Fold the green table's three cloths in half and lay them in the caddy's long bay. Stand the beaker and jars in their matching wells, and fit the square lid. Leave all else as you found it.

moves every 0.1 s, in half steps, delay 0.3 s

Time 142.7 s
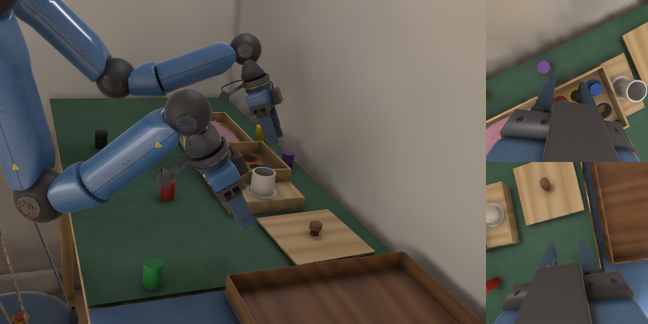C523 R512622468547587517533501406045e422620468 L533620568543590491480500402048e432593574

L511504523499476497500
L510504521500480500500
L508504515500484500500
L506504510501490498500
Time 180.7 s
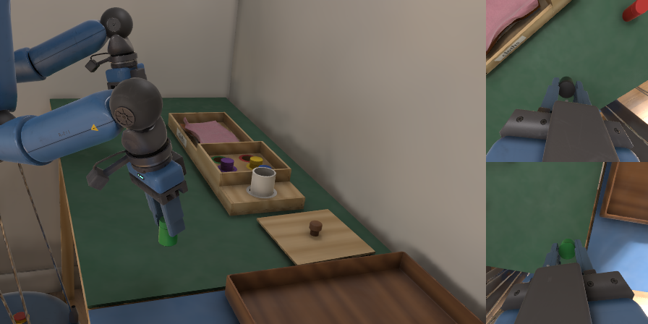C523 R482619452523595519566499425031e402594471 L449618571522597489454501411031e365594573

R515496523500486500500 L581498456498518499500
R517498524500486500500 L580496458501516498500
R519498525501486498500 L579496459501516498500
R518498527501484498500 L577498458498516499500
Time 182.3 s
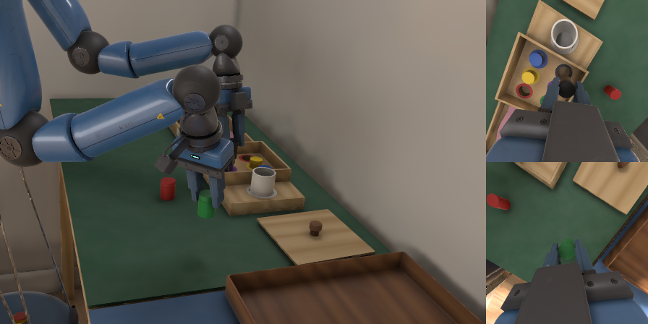C523 R496617473514595527590499457031e416593469 L507617540516597482422501437031e421575564

L505526498
R500500500 L504524500500502500500
L503520499
L500516500
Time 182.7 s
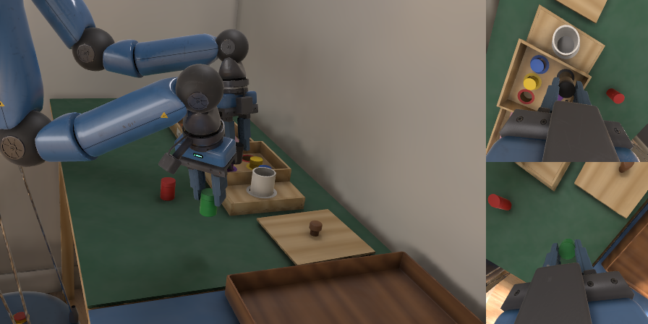C523 R496616474513595528591499458031e416593469 L509620540515597481421501439031e422574564

L500514500
L500512500
L500510500
L500506500
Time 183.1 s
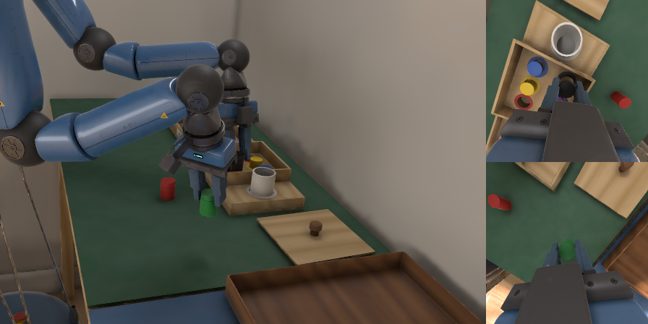C523 R496617474513595528591499458031e416593469 L510625540515597481420501440031e422574564

L500504500
L500502500
hold
hold
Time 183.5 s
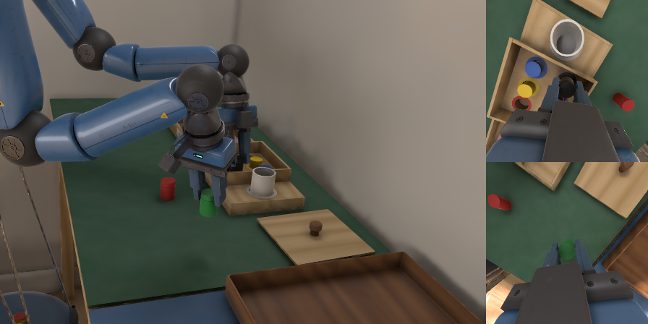C523 R496617474513595528591499458031e416593469 L510627540515597481420501440031e422574564

L497500501
L497502501
L497502501
L497502501
L497502501
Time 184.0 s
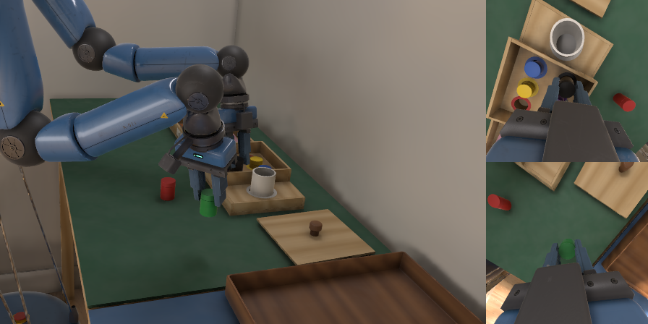C523 R496617474513595528591499458031e416593469 L510628540515597481420501440031e422574564

L497502501
hold
hold
hold
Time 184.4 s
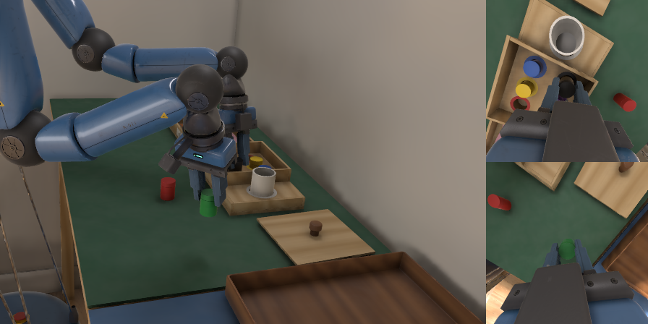C523 R496617474513595528591499458031e416593469 L509628540515597481420501440031e422575564

hold
L501500498
L501502498
L500504500
L500506500
L500506500
L500506500
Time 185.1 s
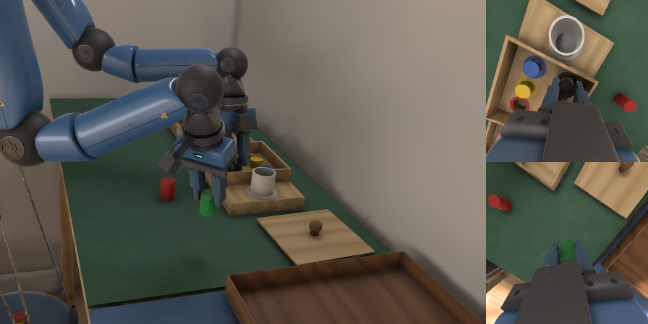C523 R496617474513595528591499458031e416593469 L509629540515597481420501440031e422575564

hold
L497502501
hold
L500500500
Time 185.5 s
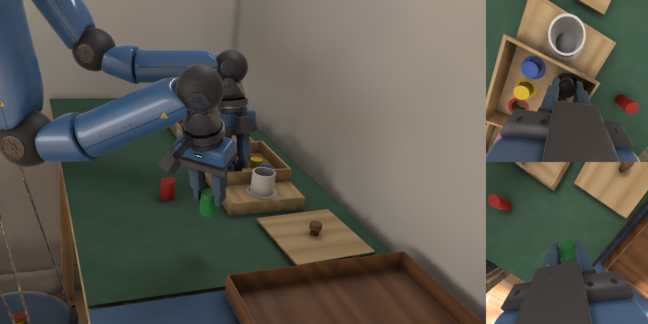C523 R496617474513595528591499458031e416593469 L510630540515597481420501440031e422575564

hold
hold
L500502500
L500506500
L500508500
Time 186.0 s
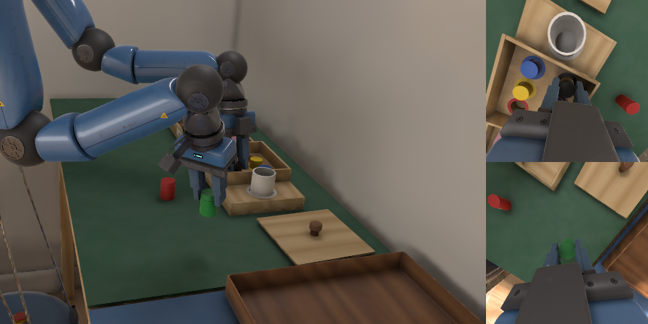C523 R496617474513595528591499458031e416593469 L510631540515597481420501440031e422575564

L500508500
L498508499
L497508501
L499508502
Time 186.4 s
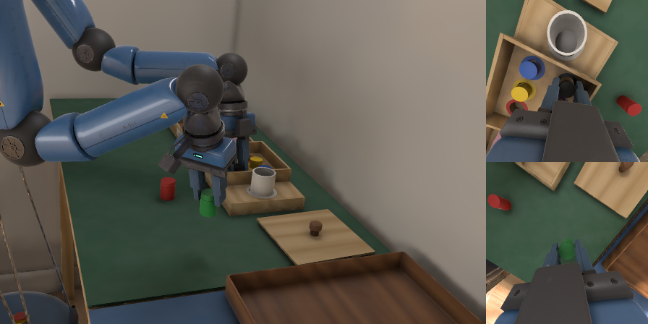C523 R496617474513595528591499458031e416593469 L510632540515597481420501440031e422574564

L500506500
hold
L500500500
hold
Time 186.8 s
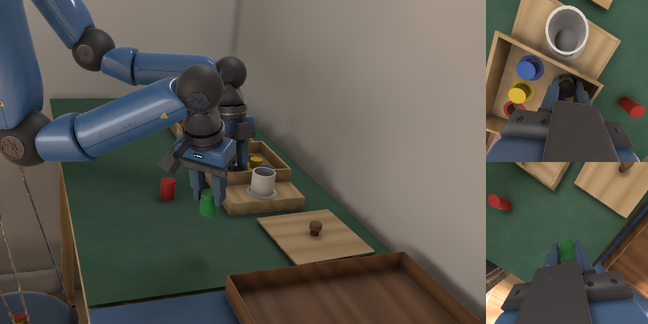C523 R496617474513595528591499458031e416593469 L509634540515597481420501440031e422575564

hold
L500500500500500500510
L500498500500500500509
hold
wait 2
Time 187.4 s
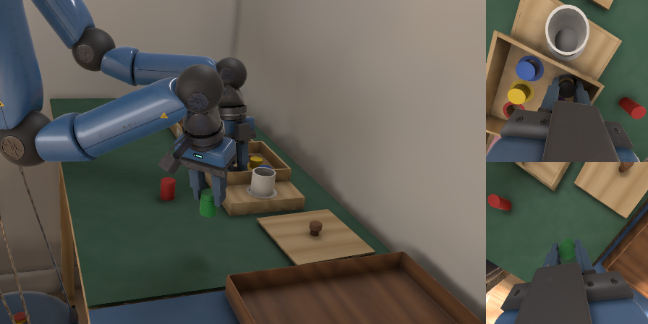C523 R496617474513595528591499458031e416593469 L509634540515597481420501440033e422575564

hold
L500498500
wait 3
L497488501
R499498502 L497478501
R501498503 L499470502
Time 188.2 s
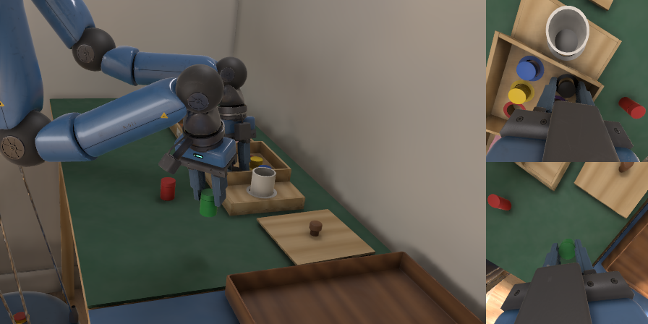C523 R496617474513595528591499458031e416593469 L510634540515597481420501440040e422574564

R501500503 L499466502
R500500504 L499464502
R500500504 L499466502
R502498505 L499470502
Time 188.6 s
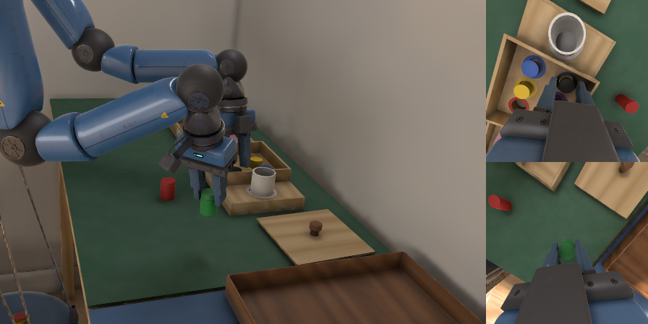C523 R497617474513595528591499458031e417593469 L509628540515597481420501440040e422575564

R501498507 L497474505
R501500512 L494480512501500498500
R500500518500498500500 L488486523
R502498528500496500500 L482488540502502496500
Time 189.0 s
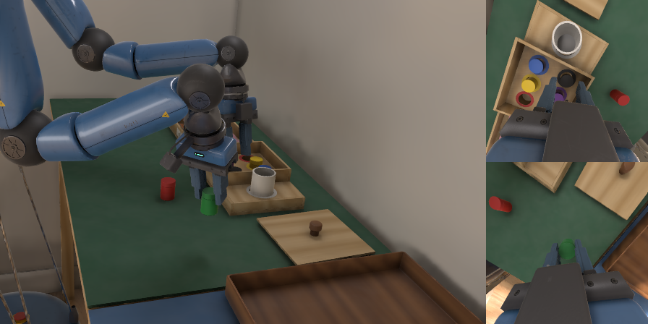C523 R497617475513595528591500458031e417593469 L509622541515597481420501440040e422575564

R502498537500494500500 L475488557505502494500
R501500546500494500500 L468490571507500495500
R501500555500492500500 L464490580508500493500
R501498564500492500500 L460492587508502493500
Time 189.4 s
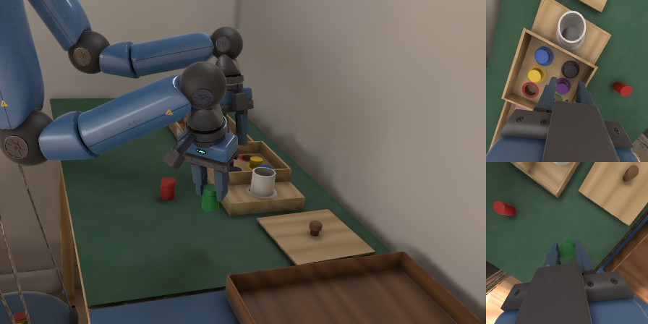C523 R497617481512595528592500460031e417593470 L505618549518597483420505441040e417579568

R501498568500490500500 L457492593508502493500
R501498572500490500500 L457494597508502493500
R503500578500488500500 L457496597509502491500
R503500582503488499500 L460496592510502494500
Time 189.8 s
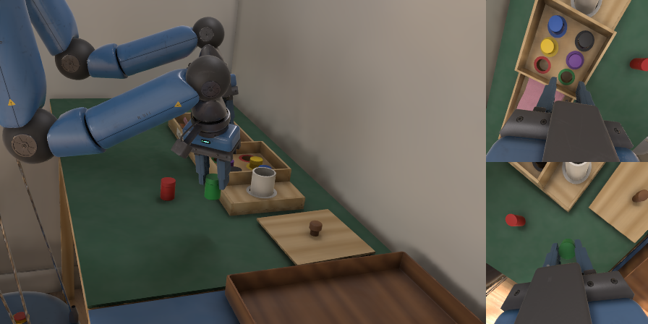C523 R498617495511595528594499466031e418593473 L497616569524596489420513442040e407585574

R502498584503488499500 L460498587509502496500
R501500586500486500500 L461500586509502496500
R503500587500486500500 L462500588511502496500
R501500586502488501500 L462500593513502497500
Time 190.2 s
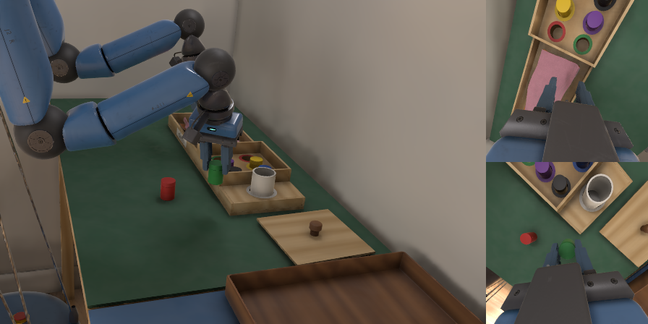C523 R498617511509595529597499474031e421592476 L489615587528596494420520444040e399588578

R501498586502488501500 L460502596513502497500
R503498582501488498500 L458502595512502499500
R502500580501488498500 L460502592512502499500
R502500575500488500500 L463502587512502499500
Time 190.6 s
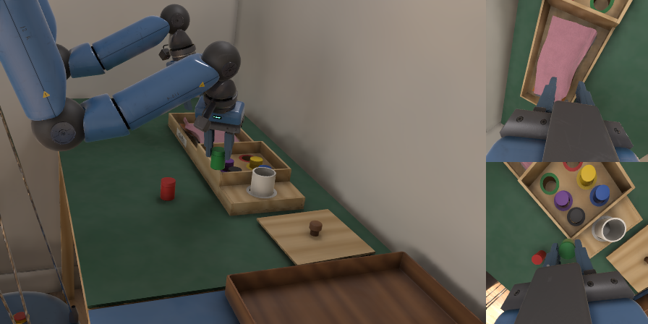C523 R499617530505595530599500484031e427590482 L480616607531595501419527447040e393590582

R502498571500488500500 L466502577512500499500
R501498564502490501500 L473502562510500498500
R500500558502490501500 L481500546507502499500
R501500550500492500500 L489500526
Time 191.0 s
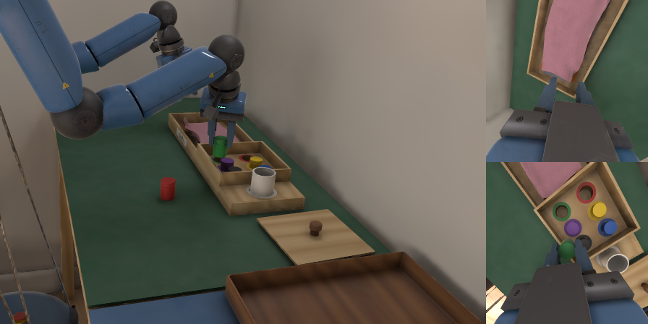C523 R499617549502595530600499494031e434586492 L470616629532594509419532451040e388591586

R503500542501494498500
R502498532501494498500
R501500521500496500500
R502506514
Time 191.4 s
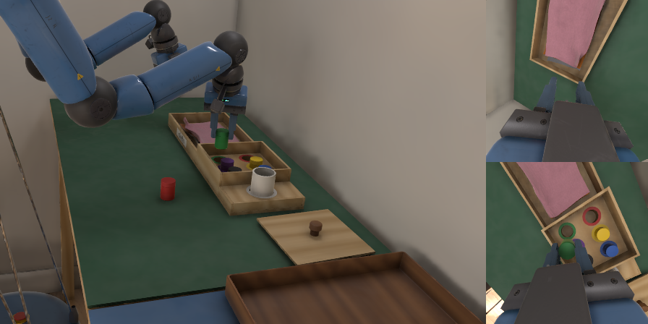C523 R500617560500595530600500500031e437583497 L467617636533594511419534453040e387591588

R502512510500498500500
R501518507
R501524507
R500526504
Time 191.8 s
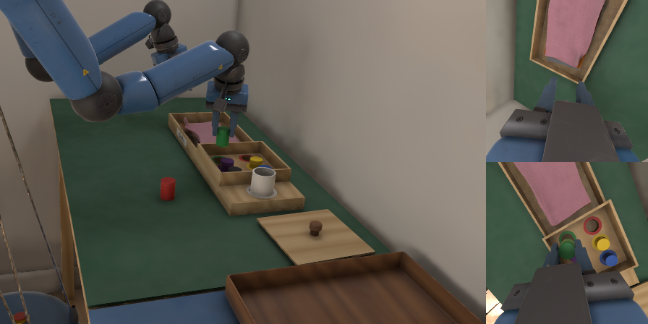C523 R500618565500595530600500502031e438581500 L468617636533594512419534453040e387591588

R499522502
R498518499
R501512498
R501510498500498500500
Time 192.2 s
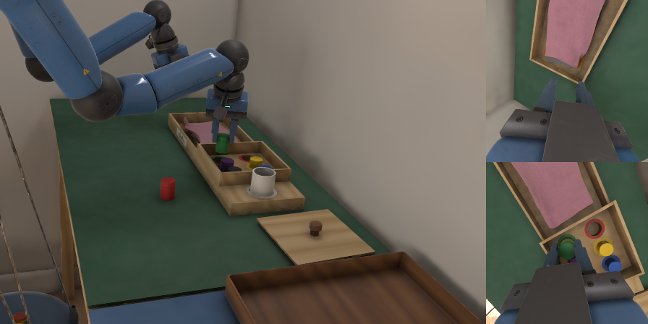C523 R500624566499595530600500503031e438581500 L468617636533594512419534453040e387591587

R500510500 L500498500
R500508500
R500504500
hold
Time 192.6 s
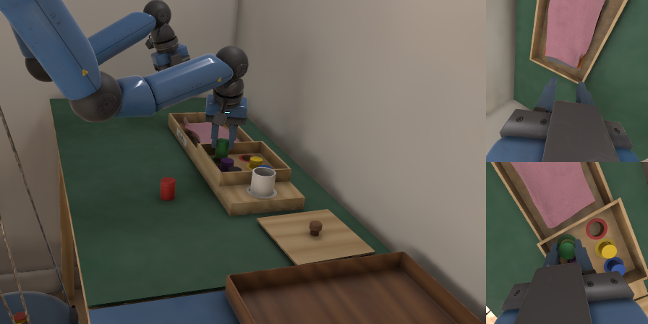C523 R500627566499595530600500504031e438582500 L468617636533594512419534453040e387591588

hold
R498500499
R498502499
R498502499
R496502498
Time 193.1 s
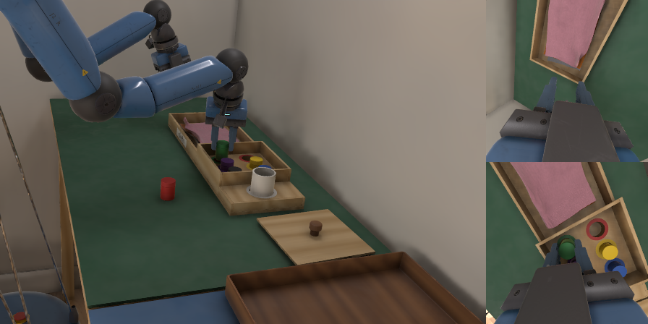C523 R500628566499595530600500504031e438582500 L468616636533594512419534453040e387591588

hold
R497500501
hold
R500500500
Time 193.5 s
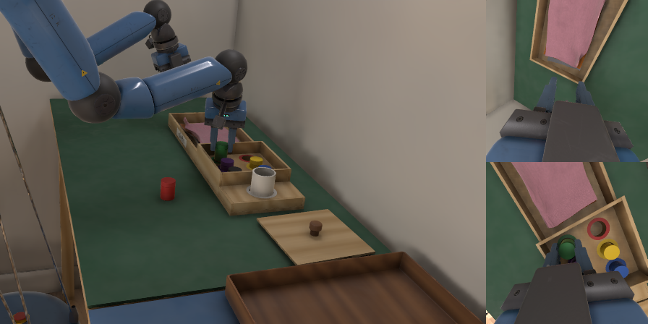C523 R500629566499595530600500504031e437582500 L468616636533594512419534453040e387591588

hold
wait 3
R501502498
R501504498
R500506500
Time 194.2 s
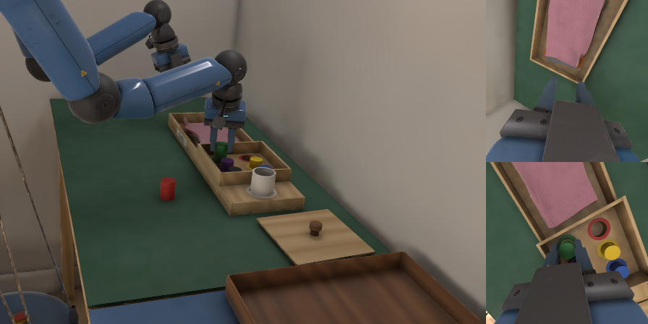C523 R500629566499595530600500504031e437582500 L468616636533594512419534453040e387591588

R500506500
R498504499
R498504499
hold
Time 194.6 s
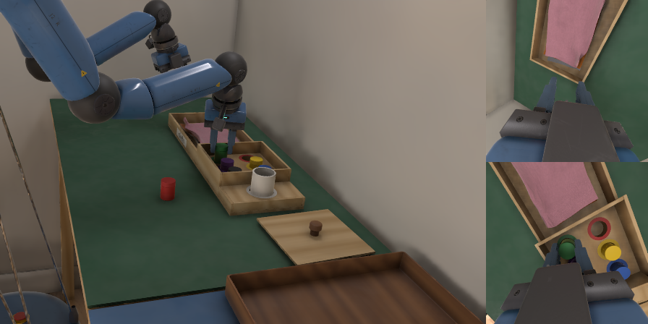C523 R500630566499595530600500504031e437582500 L468616636533594512419534453040e387591588

hold
hold
R500502500
R500506500
R500508500
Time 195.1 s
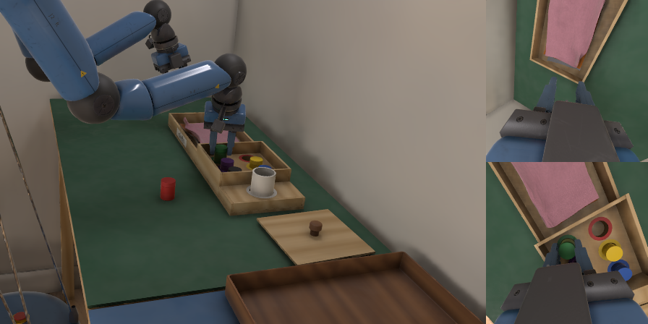C523 R500631566499595530600500504031e437582499 L468616636533594512419534453040e387591588

R500510500
R500510500
R500508500
R500508500
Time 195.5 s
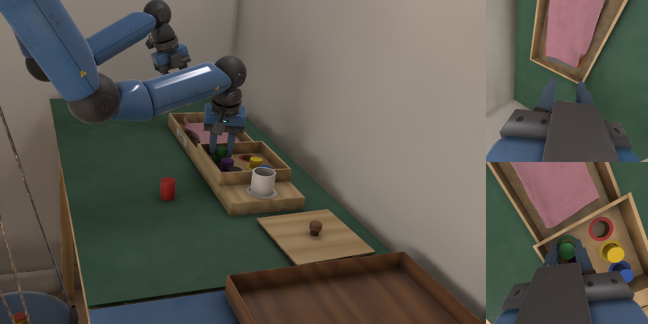C523 R500632566499595530600500504031e437582499 L468616636533594512419534453040e387591588

R498506499
hold
hold
hold
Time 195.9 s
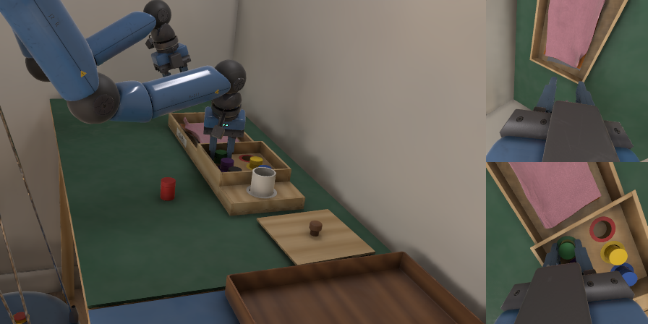C523 R500634566499595530600500504031e437582499 L468616636533594512419534453040e387591588

R500500500500500500510
R500500500500500500509
hold
R500498500
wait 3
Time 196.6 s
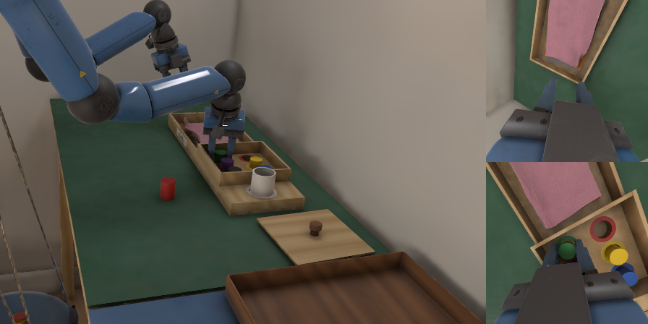C523 R500634566499595530600500504040e437582499 L468616636533594512419534453040e387591588

R500488500
R501478498
R501472498
R501468498
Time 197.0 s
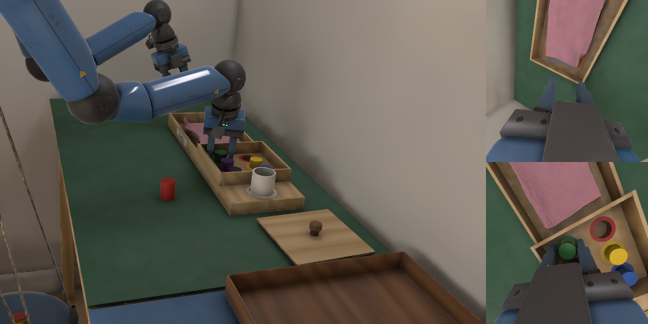C523 R500633566499595530600500504040e437582499 L468616636533594512419534453040e387591588

R501464498
R499466497
R499472497
R500478496
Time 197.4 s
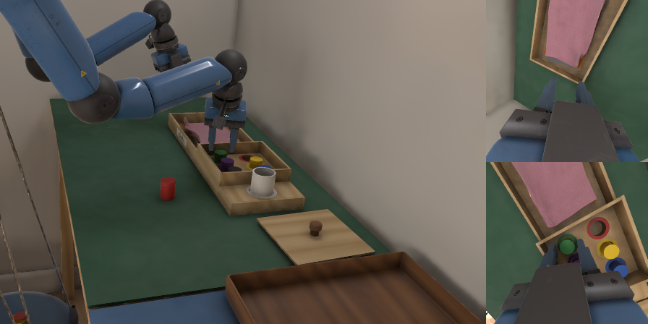C523 R500626565499595530600499504040e437582499 L468616636533594512419534453040e387591588

R495484488500502500500
R489488478500506500503
R477490461500510500500
R467492450500512500505
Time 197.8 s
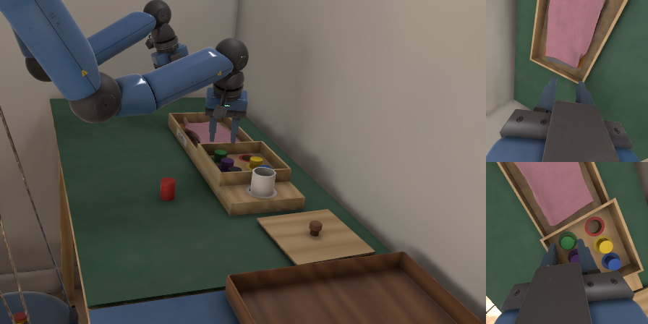C523 R500621564500595530600499503040e437582499 L468616636533594512419534453040e387591588

R463492441500514500500
R460494437501516503500
R460496437501514503500
R461498440500512500500
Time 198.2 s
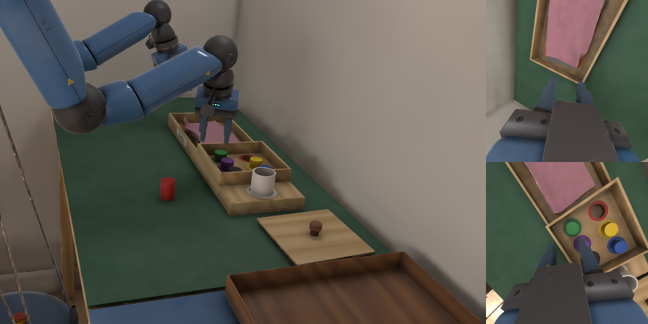C523 R493619553503595530600499494045e429588492 L468616636533594512419534453040e387591588

R464500443500512500500
R465502442499512502503
R466504440497510501500
R466506440498508499500
